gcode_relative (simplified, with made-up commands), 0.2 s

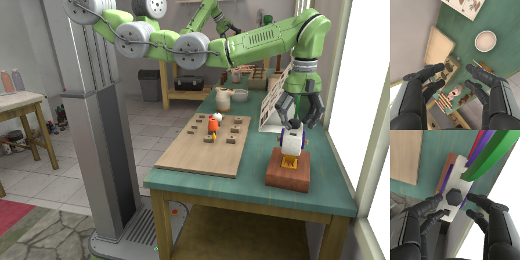R 689 -174 188, 0 0 -100, 94 33 0, 45, tips 19 -31 147, 18 30 147, -18 31 147, -18 -30 146. L 387 626 321, 49 30 -82, -70 -43 -57, 40, tips 18 28 146, 18 -28 147, -18 -28 146, -18 28 146. Base. Camera 611 -918 490, -27 87 -41, 96 28 -4

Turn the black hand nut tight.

T1 G91 G1 X1.4 Y0.4 Z0.2 A0.0 B-0.2 C4.4 S45.5
T2 G91 G1 X0.0 Y0.0 Z0.0 A0.0 B0.0 C0.0 S40.1
